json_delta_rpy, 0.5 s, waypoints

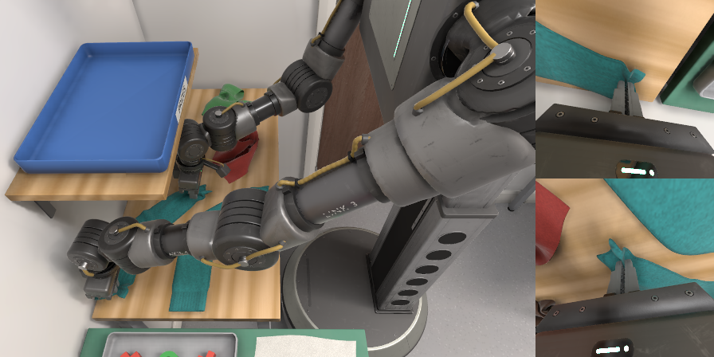R 527 -40 775, 14 0 -99, 0 100 0, 3. L 674 223 776, 21 0 -98, 0 100 0, 3. Base. Camera 293 516 1557, 3 -61 -79, -100 -2 -2

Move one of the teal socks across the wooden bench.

{"right": {"position": {"x": -5.2, "y": 3.5, "z": 13.1}, "rotation": {"roll": -0.1, "pitch": 0.3, "yaw": 0.2}, "grip": 0.01}, "left": {"position": {"x": -5.6, "y": -2.4, "z": 12.1}, "rotation": {"roll": -0.2, "pitch": 0.2, "yaw": 0.1}, "grip": 0.01}, "base": {"forward": 0.3, "left": 0.0, "turn_left": 0.0}}
